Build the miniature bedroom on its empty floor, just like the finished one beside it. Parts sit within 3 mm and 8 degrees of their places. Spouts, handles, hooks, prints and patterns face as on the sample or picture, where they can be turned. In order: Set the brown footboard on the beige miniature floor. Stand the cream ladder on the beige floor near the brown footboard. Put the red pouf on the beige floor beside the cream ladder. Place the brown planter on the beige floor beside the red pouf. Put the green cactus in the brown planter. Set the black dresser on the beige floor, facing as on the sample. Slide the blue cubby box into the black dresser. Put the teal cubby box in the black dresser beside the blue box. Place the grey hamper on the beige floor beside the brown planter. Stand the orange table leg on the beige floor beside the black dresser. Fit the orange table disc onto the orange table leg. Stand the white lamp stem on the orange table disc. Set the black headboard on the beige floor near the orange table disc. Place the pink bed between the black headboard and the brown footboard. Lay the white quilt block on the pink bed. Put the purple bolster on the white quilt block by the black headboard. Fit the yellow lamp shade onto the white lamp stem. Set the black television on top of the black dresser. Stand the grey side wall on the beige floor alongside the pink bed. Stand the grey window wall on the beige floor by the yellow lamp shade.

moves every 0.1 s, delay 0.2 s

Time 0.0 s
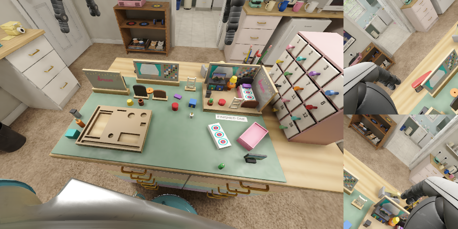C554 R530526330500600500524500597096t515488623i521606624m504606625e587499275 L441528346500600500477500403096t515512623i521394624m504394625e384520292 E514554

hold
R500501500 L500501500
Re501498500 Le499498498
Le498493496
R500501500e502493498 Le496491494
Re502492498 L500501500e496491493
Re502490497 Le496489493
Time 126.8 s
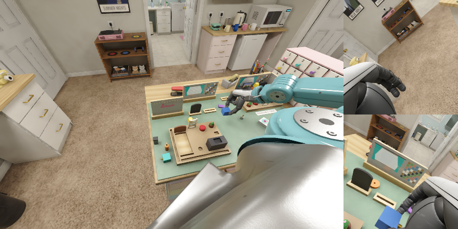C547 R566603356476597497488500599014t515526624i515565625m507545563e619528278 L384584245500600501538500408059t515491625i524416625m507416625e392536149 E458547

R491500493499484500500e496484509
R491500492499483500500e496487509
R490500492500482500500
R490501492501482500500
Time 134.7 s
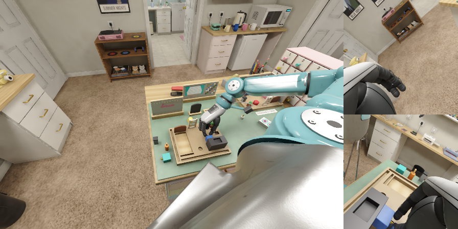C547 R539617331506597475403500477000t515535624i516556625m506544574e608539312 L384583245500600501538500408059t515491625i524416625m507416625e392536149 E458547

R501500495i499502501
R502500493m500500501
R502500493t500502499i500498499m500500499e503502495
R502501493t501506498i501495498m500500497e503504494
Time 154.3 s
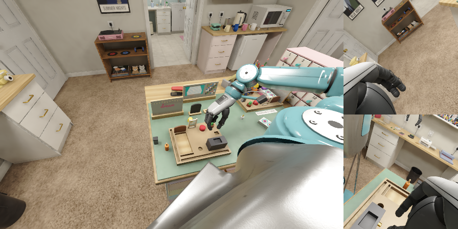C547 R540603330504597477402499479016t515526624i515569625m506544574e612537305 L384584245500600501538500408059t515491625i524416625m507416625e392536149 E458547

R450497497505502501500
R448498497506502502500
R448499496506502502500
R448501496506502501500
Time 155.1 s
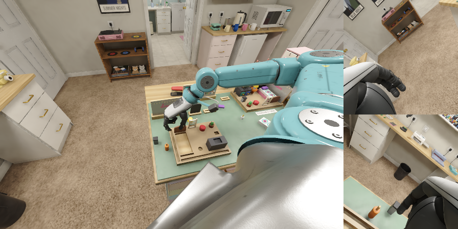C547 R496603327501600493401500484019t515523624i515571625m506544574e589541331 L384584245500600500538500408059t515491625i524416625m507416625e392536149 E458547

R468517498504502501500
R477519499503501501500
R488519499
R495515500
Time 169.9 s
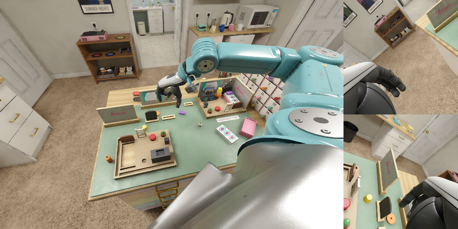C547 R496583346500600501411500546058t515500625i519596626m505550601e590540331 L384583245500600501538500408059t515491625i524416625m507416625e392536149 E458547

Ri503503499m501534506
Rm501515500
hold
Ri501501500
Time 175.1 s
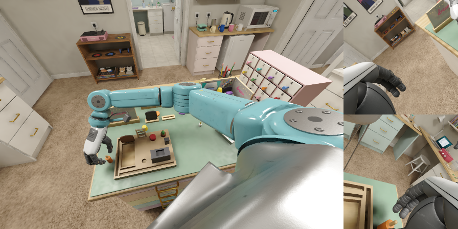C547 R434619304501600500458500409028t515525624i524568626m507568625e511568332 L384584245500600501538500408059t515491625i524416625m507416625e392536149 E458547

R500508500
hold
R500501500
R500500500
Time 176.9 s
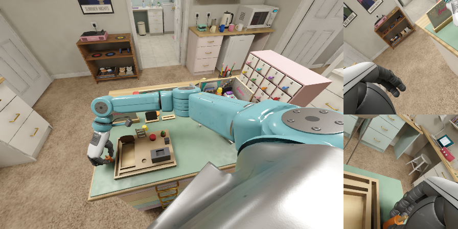C547 R434622304501600500458500409010t515532625i524557626m507559625e511570331 L384584245500600501538500408059t515491625i524416625m507416625e392536149 E458547

R505483500e505490508
R511480500500499500500
R522481499500498500500m500496498
R533485499500497500500t501509497
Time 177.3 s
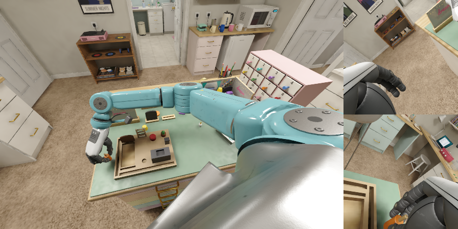C547 R438614304500600500459500409010t515532625i524556626m506558625e514566334 L384583245500600501538500408059t515491625i524416625m507416625e392536149 E458547

R542490498499495500500t502510497i499494498
R547496498499495499500t502511497i498493498
R546500498500495499500i498493497m500495498
R542502498500495500500t501511497
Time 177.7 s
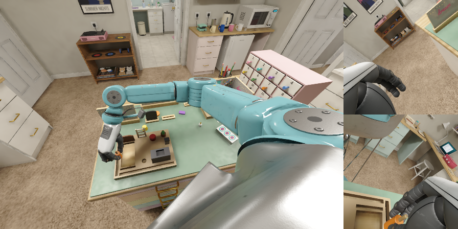C547 R453611303500600500464500407009t515533624i525556626m506558625e528565340 L384583245501600501538500408059t515491625i524416625m507416625e392536149 E458547

R534503498499496500500
R527505499499497499500
R517508499
R508509500e507499500
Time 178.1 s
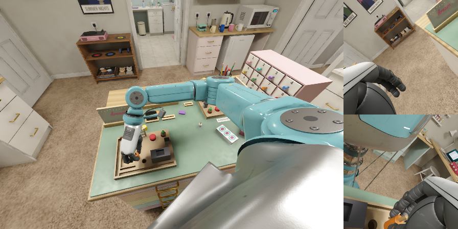C547 R470612302500600500470500405009t515533624i524555626m506558625e542565341 L384583245501600501538500408059t515491625i524416625m507416625e392536149 E458547

R502506500
hold
hold
hold
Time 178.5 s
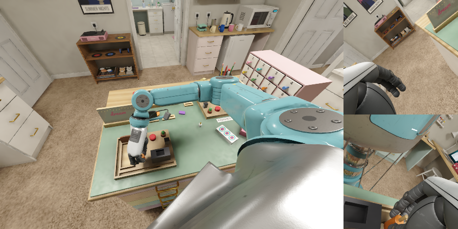C547 R471615302501600500470500405009t515533624i524555626m506558625e543566341 L384584245500600501538500408059t515491625i524416625m507416625e392536149 E458547

R501500500499500500500
R501501500498500501500
R501502500
R501502500499500501500
R501502500
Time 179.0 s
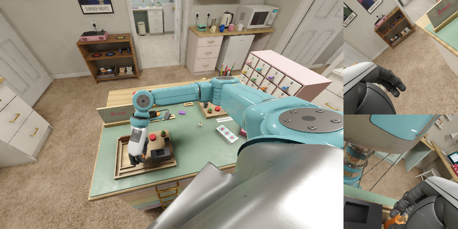C547 R471615302500600498470498405009t515533624i524555626m506558625e544566341 L384584245500600501538500408059t515491625i524416625m507416625e392536149 E458547

R500502500
R500502500
R500503499
R500503500
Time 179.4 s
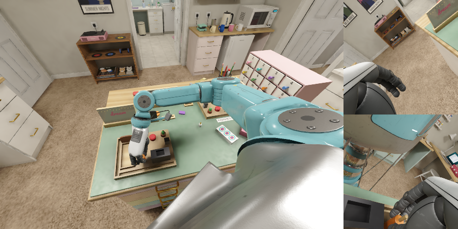C547 R471616302499600497470497405009t515533624i524555626m506558625e545566341 L384584245500600501538500408059t515491625i524416625m507416625e392536149 E458547

R500503500
R500503500
R500503500
hold
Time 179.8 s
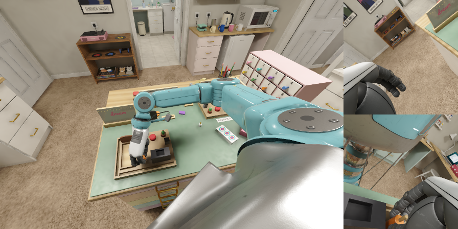C547 R471617302499600497470497405009t515533624i524555626m506558625e545567341 L384584245500600501538500408059t515491625i524416625m507416625e392536149 E458547

hold
hold
R500503500
R500505500
R500506500
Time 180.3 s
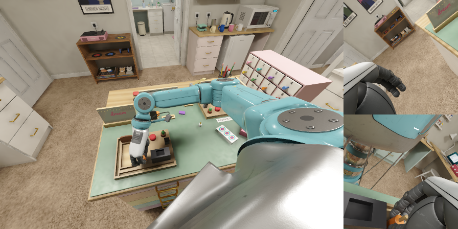C547 R471618302499600497470497405009t515533624i524555626m506558625e545567341 L384584245500600501538500408059t515491625i524416625m507416625e392536149 E458547

R500506500
R500506500
hold
R500502500
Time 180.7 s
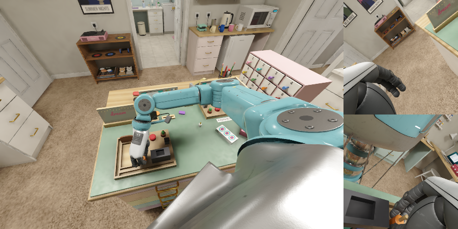C547 R471620302499600497470497405009t515533624i524555626m506558625e545568340 L384584245500600501538500408059t515491625i524416625m507416625e392536149 E458547

R500500500
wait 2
Rt501506499i499497499m500498499
Rt499500500i500499500m500499500
Rt500499500i500501500m500501500
Rt500498500i500502500m500502500
Rt500498500i500502500m500503500
Rt500498500i500503500m500503500
Rt500493500i500512500m500508500
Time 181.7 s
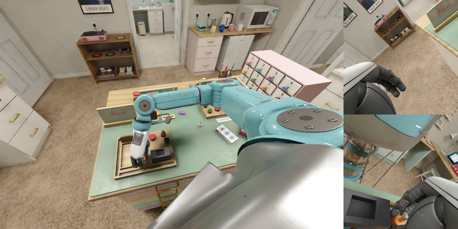C547 R471620302499600497470497405015t514530625i524558626m506561625e545568340 L384584245500600501538500408059t515491625i524416625m507416625e392536149 E458547

Rt501495500i500510500
Rt501497500
hold
hold
hold
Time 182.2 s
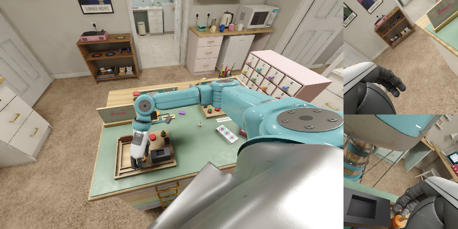C547 R471620302499600497470497405028t515525625i524568626m506568625e545568340 L384584245500600501538500408059t515491625i524416625m507416625e392536149 E458547

R500497500
R500493500
R500488500
R500483500
R500479500
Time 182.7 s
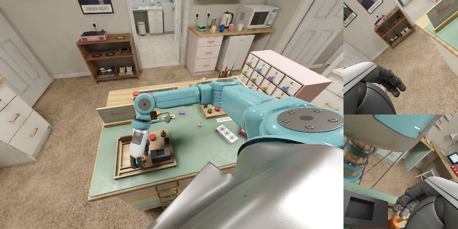C547 R471616302499600497470497405028t515525625i524568626m506568625e545567341 L384584245500600501538500408059t515491625i524416625m507416625e392536149 E458547

R500477500
R500482500
hold
hold
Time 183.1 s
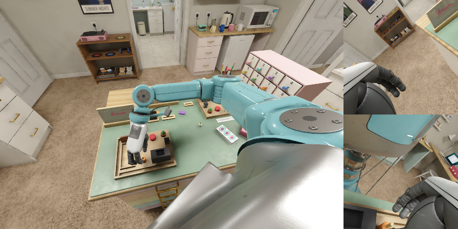C547 R471608302499600497470497405028t515525625i524568626m506568625e545564342 L384584245500600501538500408059t515491625i524416625m507416625e392536149 E458547

R500500500
hold
Rt500499500i499502500m500499500
Rt500491501i498511501m499491494
Rt500478501i496524501m499481478
Rt501472500i496530499m500477460
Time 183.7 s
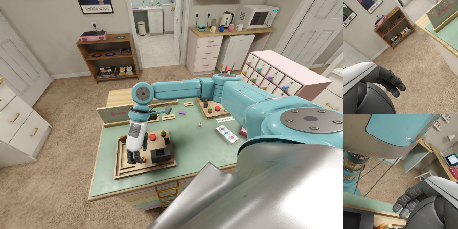C547 R471608302499600497470497405030t515523625i524571626m506566624e545564342 L384584245500600501538500408059t515491625i524416625m507416625e392536149 E458547

Rt500472498i494526497m501485459
Rt500481497i494515497m501495472
Rm501499490
Rm500500495
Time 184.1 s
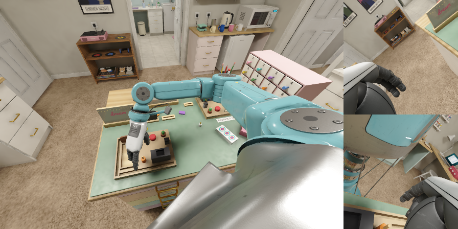C547 R471608302499600497470497405067t515492624i517604624m506544579e545564342 L384584245500600501538500408059t515491625i524416625m507416625e392536149 E458547

hold
Ri500502499
Rt500503501i500498501
R500497504500502500500t500510501i500493501
R501492510500505500500t500515501i500488500
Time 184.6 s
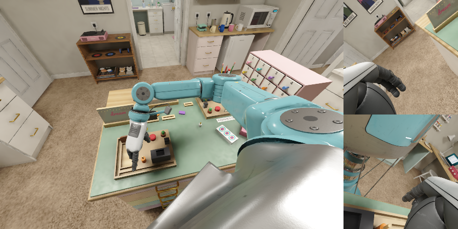C547 R471608302499600497470497405069t515488623i515602625m506544574e544564342 L384584245500600501538500408059t515491625i524416625m507416625e392536149 E458547

R502491517500508500500t500513499i500488497
R502492524500511500500t500510495i500490492
R502494531500515500500t500510488i500489484
R503496536500517500500t501511484i501490485
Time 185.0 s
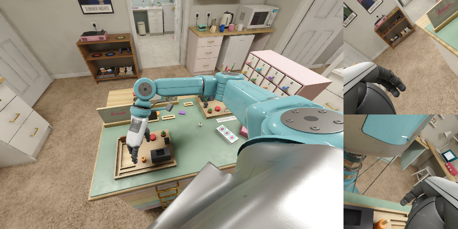C547 R472605307499600497462497408048t515503624i515589624m506544574e549561343 L384584245500600501538500408059t515491625i524416625m507416625e392536149 E458547

R504498539500519500500t500506489i500497492
R504498540501519500500t500504492i500498496e518490500
R504499541501519499500t499501499i500499500
R503499541501520499500t500504500i501496499m500500497
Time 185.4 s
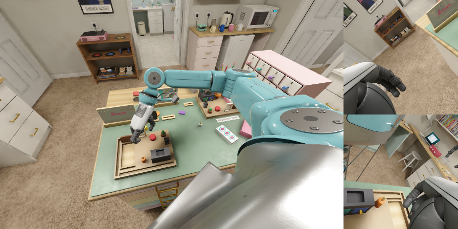C547 R473603323498600498439497421032t516515609i516579609m506544574e557558343 L384584245500600501538500408059t515491625i524416625m507416625e392536149 E458547

R503500541501520500500t500501500i500499500m501500500
R504501541500519500500t500504498i500497498m500500499
R504503541500519500500t501499498i500501499m500500502
R503505541501520499500t500499499
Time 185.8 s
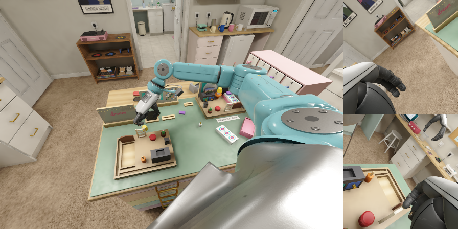C547 R474603343499600498417498444027t516518608i516576608m507544573e562556342 L384583245500600501538500408059t515491625i524416625m507416625e392536149 E458547

R503510540501520499500
R503514540501519500500
R503521538501518500500
R503528535501517499500
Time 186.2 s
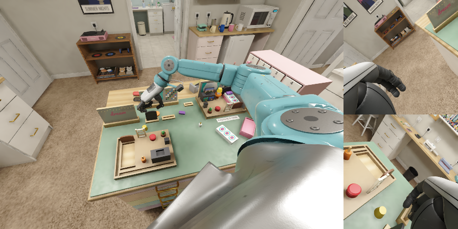C547 R475606358500600499406499467028t516517607i516577607m506544574e563556342 L384583245500600501538500408059t515491625i524416625m507416625e392536149 E458547

R502533527500513499500e492508500
R501534517500508500500
R500528508501504501500
R500522503501502500500
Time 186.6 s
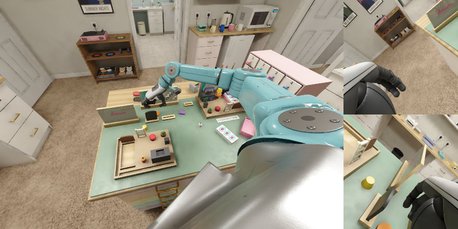C547 R477618372500600499401500489028t516517607i516577607m506544574e560560341 L384583245500600501538500408059t515491625i524416625m507416625e392536149 E458547

R500513501
hold
hold
R500501500
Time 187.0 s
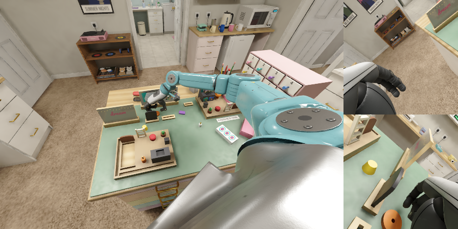C547 R477626373500600499400500491028t516517607i516577607m506544574e559563341 L384583245500600501538500408059t515491625i524416625m507416625e392536149 E458547

R500504499
R500507498
R500509499
R500509500
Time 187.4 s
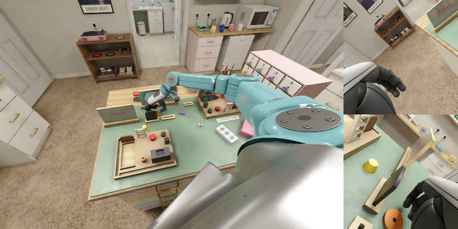C547 R477628373500600500400500491028t516517607i516577607m506544574e559564341 L384583245500600501538500408059t515491625i524416625m507416625e392536149 E458547

R500508500
R500506500
hold
hold
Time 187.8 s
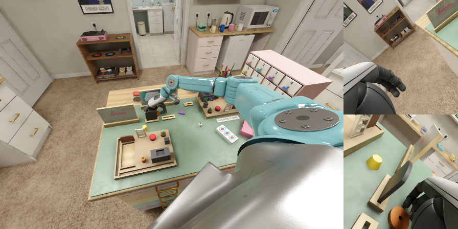C547 R477631373500600499400500491028t516517607i516577607m506544574e558565340 L384583245500600501538500408059t515491625i524416625m507416625e392536149 E458547

Rt501505500i501496501
hold
Ri500495501
Rt500503500i500495500
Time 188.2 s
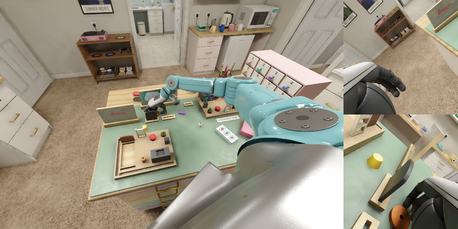C547 R476631373500600500400500491023t517520607i517574608m506544574e558565340 L384583245500600501538500408059t515491625i524416625m507416625e392536149 E458547

Rt500502500i500495500
R501502500i500495500
Ri501495500
Rt500498499i500499499m500500499
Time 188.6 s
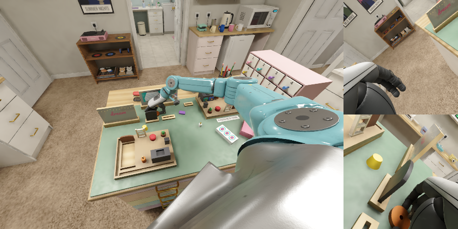C547 R476631373500600500400500491019t517522607i517570608m506544574e558565340 L384583245500600501538500408059t515491625i524416625m507416625e392536149 E458547

Rt500501499i500497499m500500497
hold
R501498500t500504499i500496499m500500497
R501493500m500500497
R500485499m500500497
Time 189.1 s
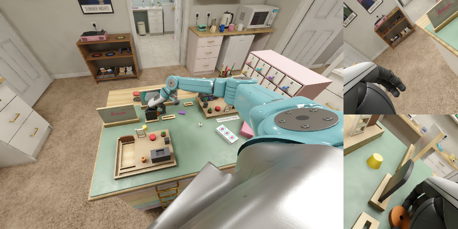C547 R477631373500600499400500491019t517523606i517569607m506544571e558565340 L384583245500600501538500408059t515491625i524416625m507416625e392536149 E458547

R499477499501499500500i500496499m500500497
R499469497500498500500m500500497
R499462494500497500500m500500497
R499460486500493500500e508482503
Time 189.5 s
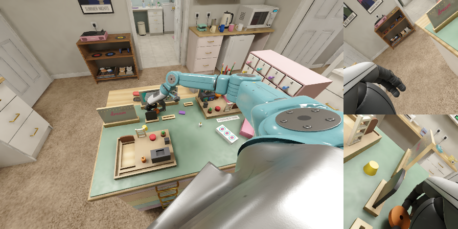C547 R476622372500600500401500490018t517523606i517569607m506544568e560561341 L384583245500600501538500408059t515491625i524416625m507416625e392536149 E458547

R498460476500489500500i501495499m500500497
R497468468500485500500
R497481464499482500500
R497492463499481500500
